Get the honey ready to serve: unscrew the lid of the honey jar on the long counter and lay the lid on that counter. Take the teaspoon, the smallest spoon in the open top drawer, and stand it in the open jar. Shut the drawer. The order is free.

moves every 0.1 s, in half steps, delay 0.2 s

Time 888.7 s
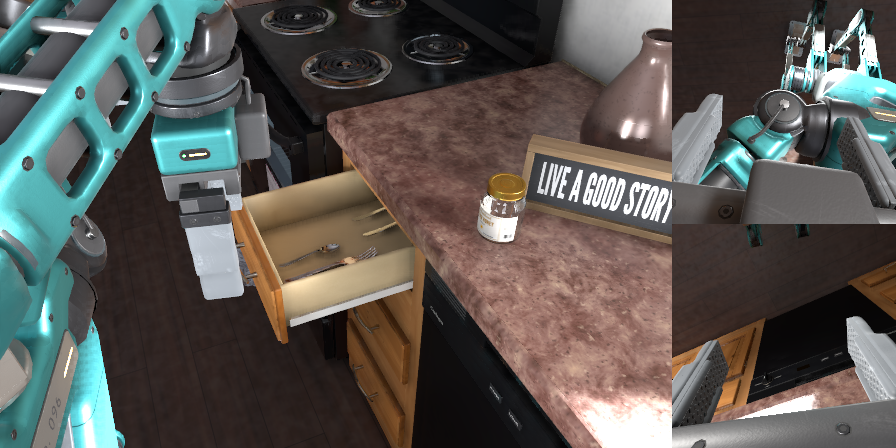C538 R474575345500600500487500599094e451545279 L435576397500600500513500401094e378556427

hold
R511512515508514498500 L517514509496500493500e508514526
R529532539518536495500e519508494 L543534524489498481500e519536567
R544548558527550494500e536516491 L566548536483496470500e527560593
R553558569534552495500e536516491 L579556543479496463500e522576593
R555558573539552496500e525512495 L582558544478496462500
R553558574541552500500e514508501 L582556544477496460500
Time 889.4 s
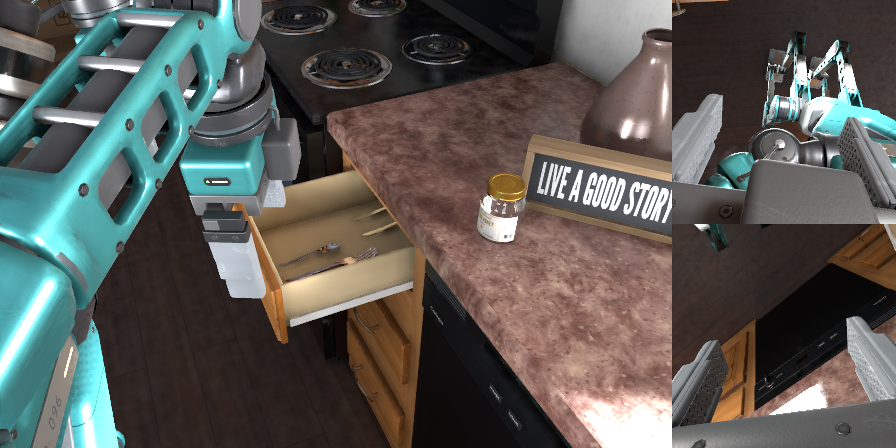C538 R481583354506599515515485598094e455547278 L446584403517598491514488402094e382564439

R556560574543550503500e513506507 L585556544478496462500
R556558574542548506500 L585554544479496463500
R551552566539544508500 L579546538483496470500
R542542554534536508500 L568534531490496478500
R537536546532530507500 L559528524495498482500
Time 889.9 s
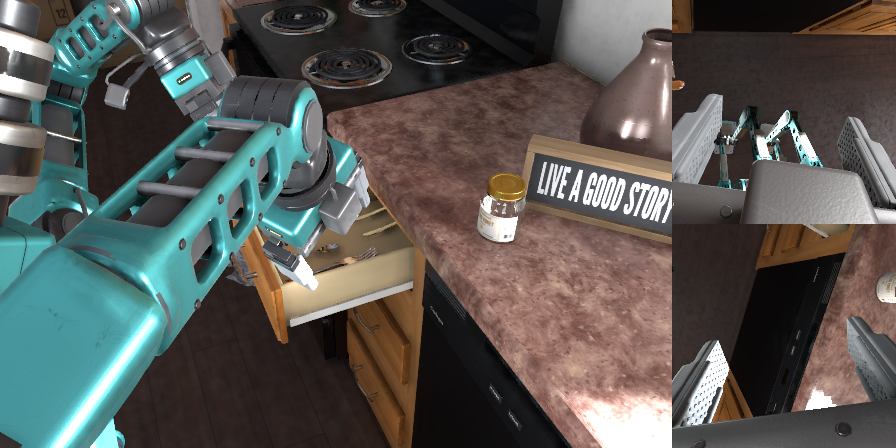C538 R496600374518587545557453567094e460549280 L469599414550582472509464407094e389593461

R539540549534530511500 L565528526493498483500e588606515
R546548561541534516500 L584534531494496485500e570580506
R550550564545534518500 L591532531496494489479e541538500
R543544556540530519500 L582522527501494493500e551526497
R540542551538526518500 L576518521503496496500
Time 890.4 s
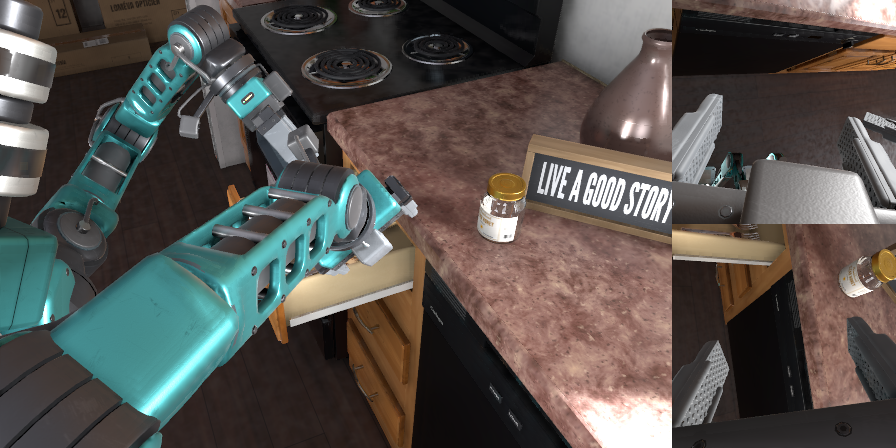C538 R508612390526570566579445527094e465553287 L489608422563571469505456410094e408619467

R543544556540526519500 L583516522504496500500
R550548564546526525500 L595514522509494504500
R554552568551526529500 L603512520514494508500
R554554568554524531500 L606508516517494514500
R549550567554518531500 L603502516519492517500
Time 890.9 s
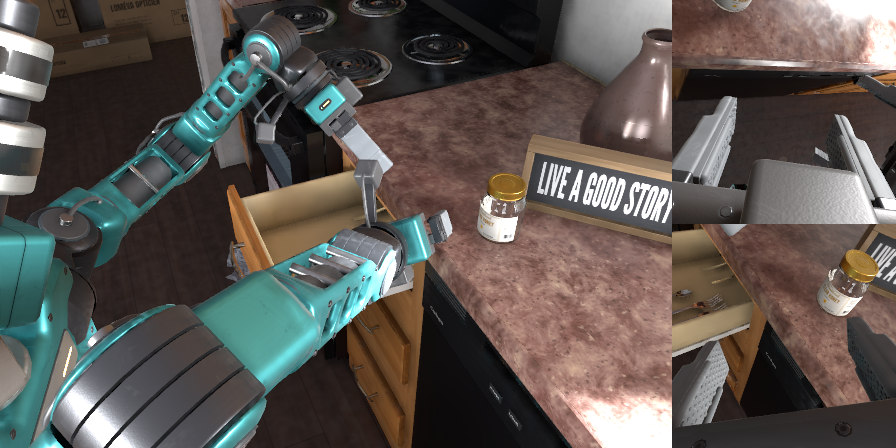C538 R520625406533546582591462485094e474563300 L514613428564572475509460409073e429627463

R547546563551516533500 L605500515520492519500
R542540550541512525500 L605502515522492520500
R532530537527504508500 L603506516521492518500
R521516520514500497500 L594512516520492516500
R510508506505500497500 L584522515520492516500
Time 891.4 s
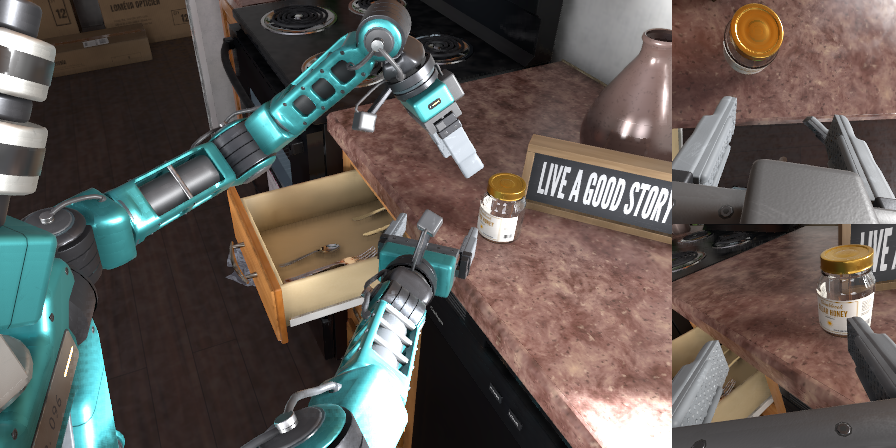C538 R533638423538517591592500462094e492597307 L543614432551586493520480404073e459617448

L568530515518492515500
L545536511513494511500
L525534509508496507500
L511518508
hold
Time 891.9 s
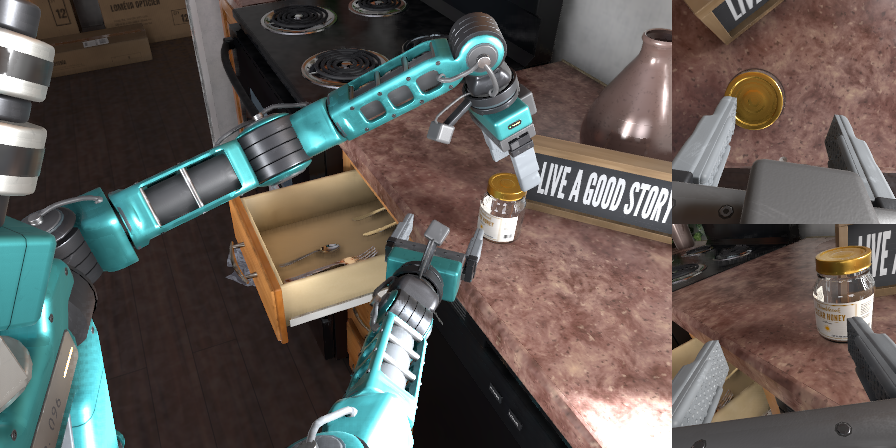C538 R535639424538512592592500462094e493608308 L562622435538592510527499404073e474604427

hold
hold
L500502500
L500502500
L497510515
L495520532
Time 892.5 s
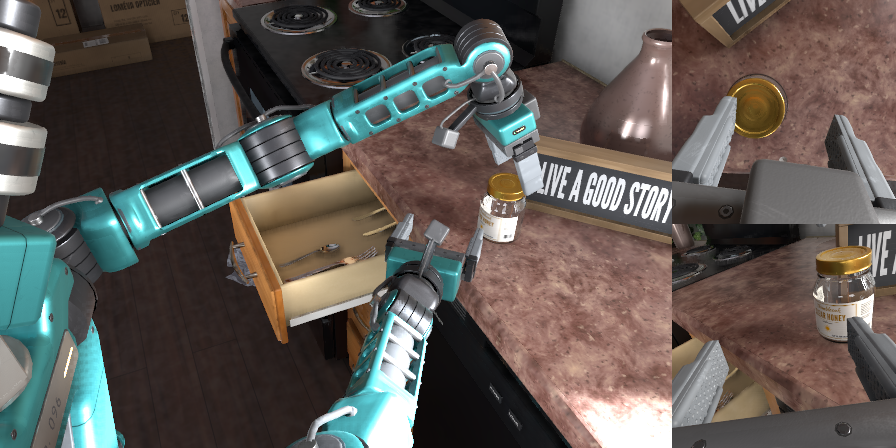C538 R535639424538512592593500462094e493608308 L562623435538592511527500404073e475604425

L495532532
L498540522
L499540510
L500530504
L500516500
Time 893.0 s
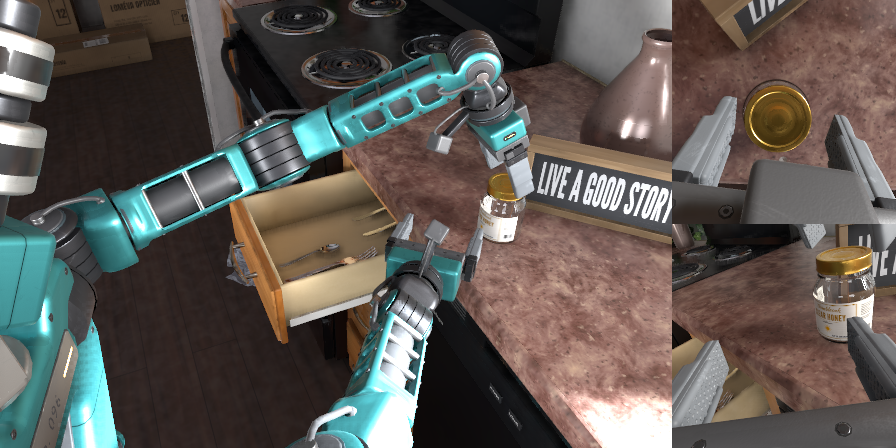C538 R535639424538512592593500462094e493608308 L562630441538592511527500404073e473608430

hold
hold
L500500500500500500471
hold
L500502500
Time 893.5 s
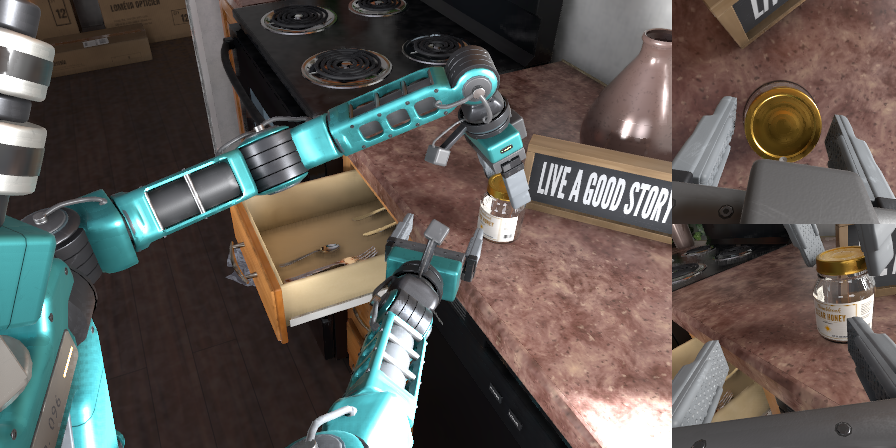C538 R535639424538512592593500462094e493608308 L561634442538592511527500404073e473611431

hold
hold
hold
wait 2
L484482500500504500500
R500504500 L461468496500510500500
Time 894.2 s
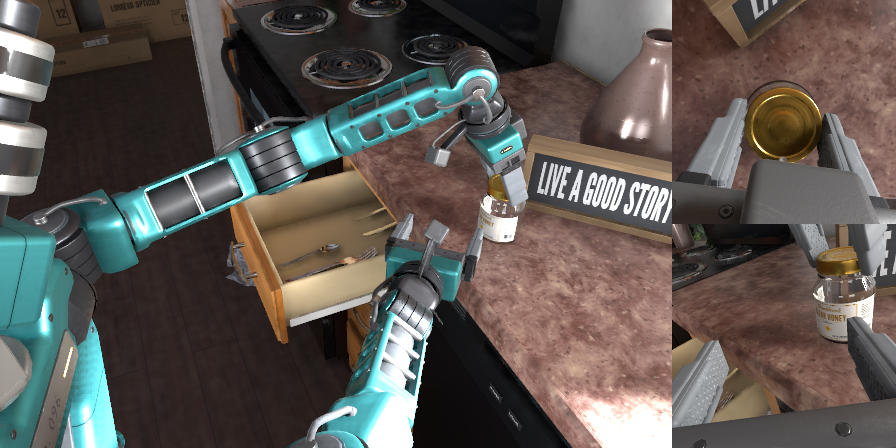C538 R535639424538512592593500462094e493608308 L562634442538592511527500404058e473611431

R498504501 L436474492500516500500
L418492484500524500500
R500504500 L416500465500528500500e438528565
R500504500 L425502444498528501500e447514548
L444500428498526501500e467504528
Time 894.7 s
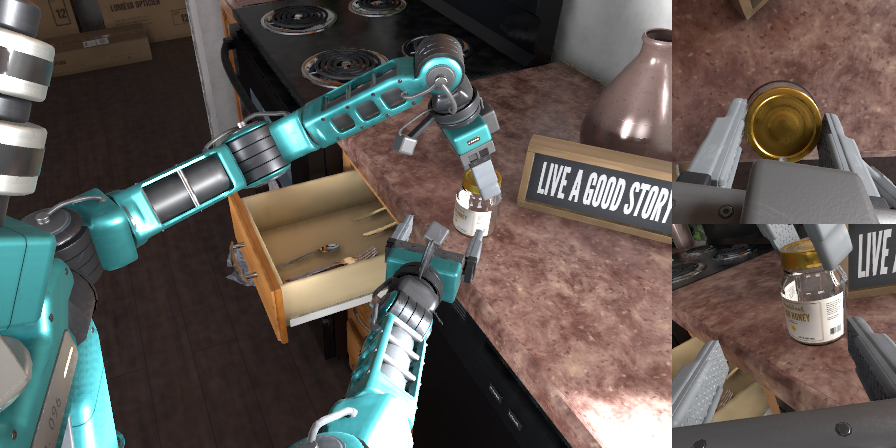C538 R535640424538512592593500462094e493608308 L549630440539592507516500401058e464616443

R500502500 L462500428500524500500e485496513
L475500439500518500500
R500502500500500500462 L483498457498512501500
L492498477
L498500492500502500500
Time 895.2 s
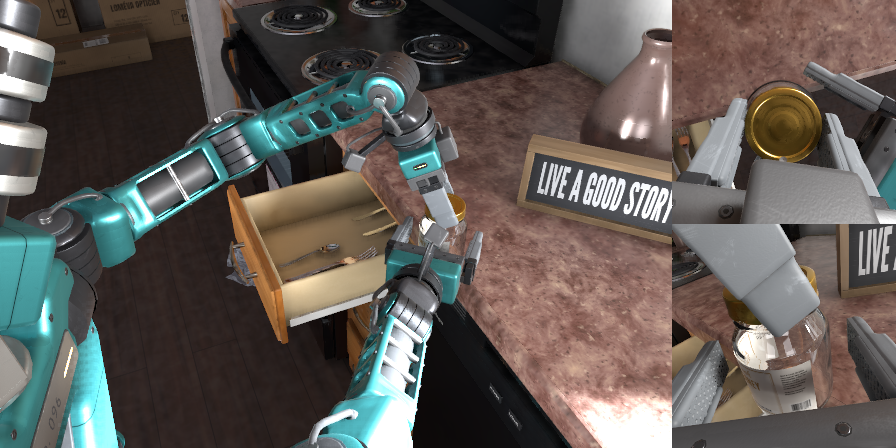C538 R535641424538512592593500462094e493609308 L534630423540592498493501400058e455617451

hold
L499498498
hold
hold
hold
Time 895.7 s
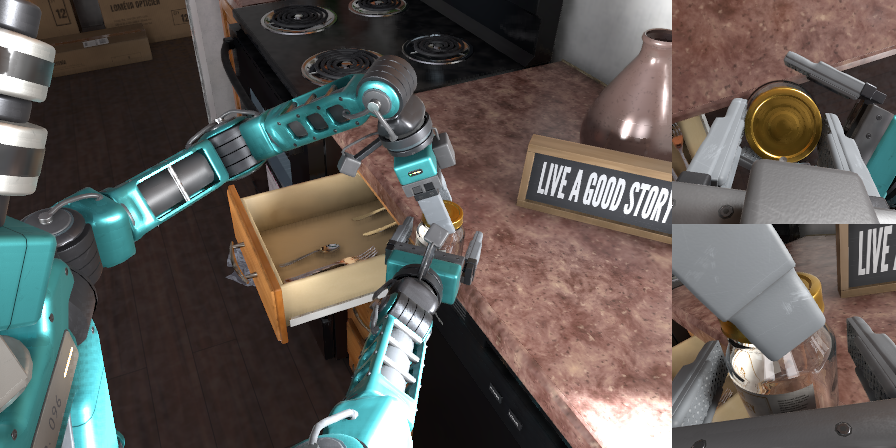C538 R535641424538512592593500462090e493609308 L533630420539592496490500400058e455617451

hold
hold
hold
L500500500500502500510
L500500500500502500506
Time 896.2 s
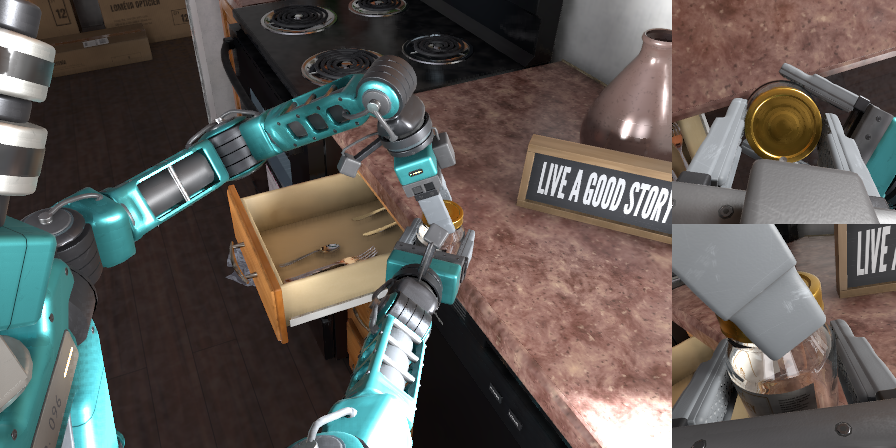C538 R535641424538512592592500461070e493608308 L533630420539592497491500400058e455617451

hold
hold
L499500498499502507500
Re500498500 L499502498501500518500e515476487
Re500500500 L500502500503500526500e523462480
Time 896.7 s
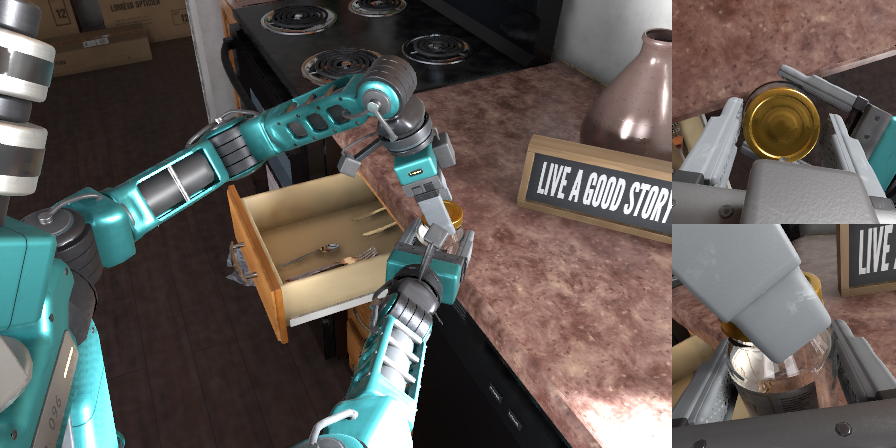C538 R535641424538512592593500462070e493609308 L533630420539592496490500400064e455617451

L498500501503500530500e530458472
L498500501504500532500e533458465
L498500501503500530500
L497500499503500526500e527470466
L497500499502500520500
